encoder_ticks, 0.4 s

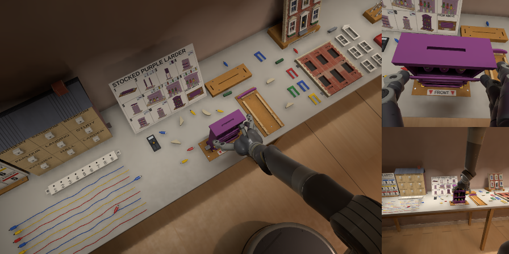R joints -15 39 -23 113 -9 -17 122, 745 -86 181, 69 -17 -70, -21 -98 3, 138, tips 0 -82 176, 30 100 174, 0 80 179, -30 99 174. Torso joints 844. Base. Camera 545 342 1300, 28 -26 -92, -68 -74 0
1880,2494,1783,3335,1949,1855,3431,138,0,-82,176,30,100,174,0,80,179,-30,99,174,844,0,0,2048

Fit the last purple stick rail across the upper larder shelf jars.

1886,2514,1789,3316,1954,1853,3432,123,0,-77,177,30,100,173,0,72,181,-30,99,173,844,0,0,2048
